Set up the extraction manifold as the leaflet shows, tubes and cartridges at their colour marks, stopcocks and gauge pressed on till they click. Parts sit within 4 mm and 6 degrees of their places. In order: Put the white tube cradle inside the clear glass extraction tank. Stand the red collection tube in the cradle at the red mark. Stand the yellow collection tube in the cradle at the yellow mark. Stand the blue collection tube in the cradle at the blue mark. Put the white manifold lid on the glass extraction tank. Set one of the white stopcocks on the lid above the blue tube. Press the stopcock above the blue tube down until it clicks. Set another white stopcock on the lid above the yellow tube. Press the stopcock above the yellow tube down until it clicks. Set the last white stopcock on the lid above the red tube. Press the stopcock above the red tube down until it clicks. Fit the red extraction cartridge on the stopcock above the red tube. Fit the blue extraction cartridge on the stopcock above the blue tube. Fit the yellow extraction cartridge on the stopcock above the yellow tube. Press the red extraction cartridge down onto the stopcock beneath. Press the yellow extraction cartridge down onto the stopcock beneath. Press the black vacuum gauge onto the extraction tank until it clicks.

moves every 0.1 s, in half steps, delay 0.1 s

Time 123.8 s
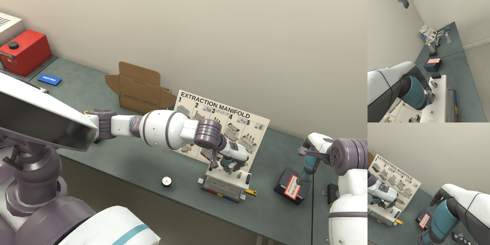C549 R609660355501600500534500594059t522503653i521613655m509554593e591641222 L571720385507600500402507481000t521454653i524427654m509444579e440706417

L502512501t502489497i501511497
L500508500t500499500i500501500
L500504500t500501500i500499500
hold
L502502501t500501500i500500499
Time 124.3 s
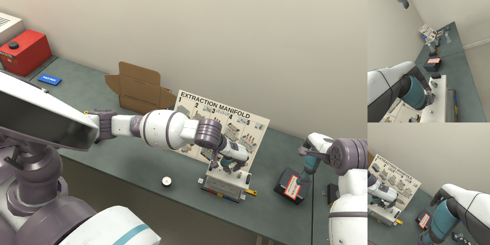C549 R609660355501600500534500594059t522503653i521613655m509554593e592641222 L571720385507600500402507481000t521456653i524425655m509444579e440706418

L500500500t501501500i500499500
Lt501503500i500497500
Li500497500
L500498500
L500492500t500503500m500502504
L500482500m500500507
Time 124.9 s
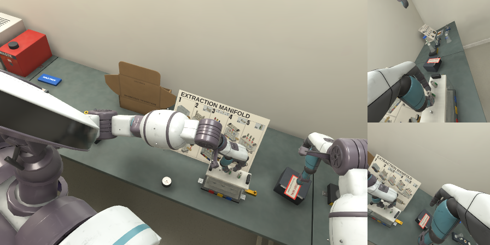C549 R609660355501600500534500594059t522503653i521613655m509554593e592641222 L571720385506600500402506481005t522459653i524422654m509444579e441706417

L499476502m500501505
L491478499501500503500t500501500m500500508
L481484497e496488514
L476490497m500500506
L478496498
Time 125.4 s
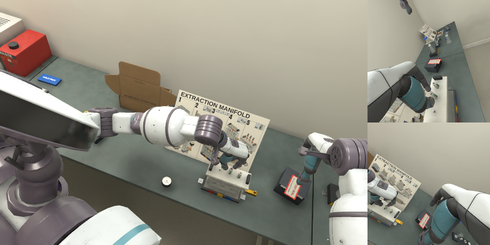C549 R609660355501600500534500594059t522503653i521613655m509554593e592641222 L569715385506600501402506481007t521461653i524422654m509446589e441704419

L488500497m500500502
L497502498501500503500m500500502
hold
hold
hold
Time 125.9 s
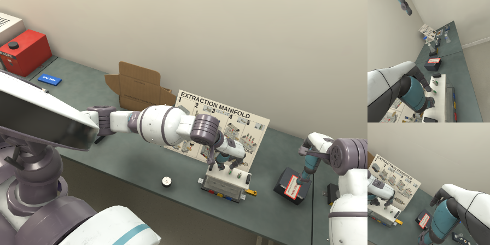C549 R609660355501600500534500594059t522503653i521613655m509554593e592641222 L566714385505600501402505481007t521461653i524422654m509446593e440704420

hold
L502502501
L504504500
L504506500
L502508501
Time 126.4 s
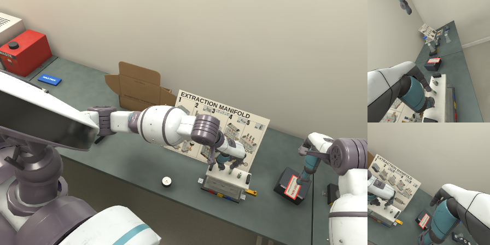C549 R609660355501600500534500594059t522503653i521613655m509554593e592641222 L567715385504600501402505481007t521461653i524422654m509446593e440704420

L500506500
L498506499i499500501
hold
L498508499
L500512500
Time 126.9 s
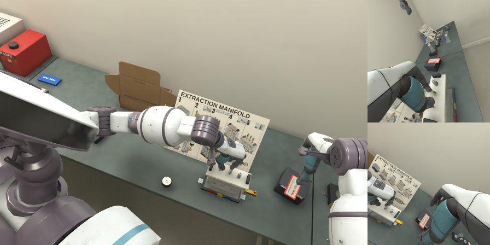C549 R609660355501600500534500594059t522503653i521613655m509554593e592641222 L567715385505600501402505481007t521461653i523422655m509446593e440704420

L500518500
L498522499i500499500
L498524499
L498528499
L499530502
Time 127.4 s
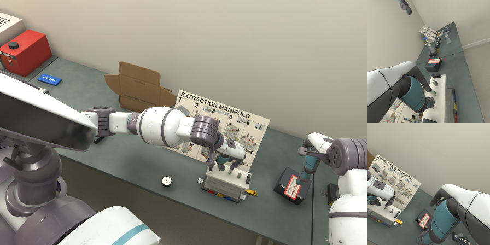C549 R608660355501600500534500594059t522503653i521613655m509554593e592641222 L567716385507600501402507481007t521461653i523422655m509445593e439705420

L499526502
Li499498501
hold
Li499497501
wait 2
L500518500
L500512500i499497501
L502506501i499497501
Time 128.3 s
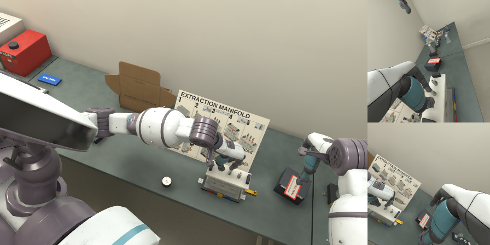C549 R608660355501600500534500594059t522503653i521613655m509554593e592641222 L567717385507600501402507481007t521461653i523423655m509445593e439705419

L502502501
L499494502
L499488502i499497500
L500490500i500500499
Li500501499
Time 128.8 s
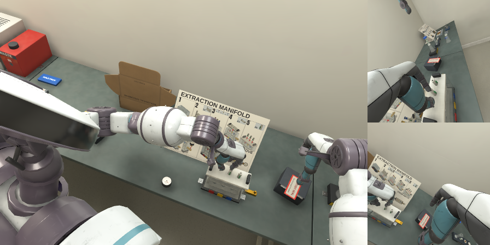C549 R609660355501600500534500594059t522503653i521613655m509554593e592641222 L567715385505600501402505481008t521461653i523420656m509445593e440704420

Li500502500
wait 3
L500500500
hold
L499500502t500502500i500499500
L491492503500498500500t500503500i500497499
L477484509500494500500
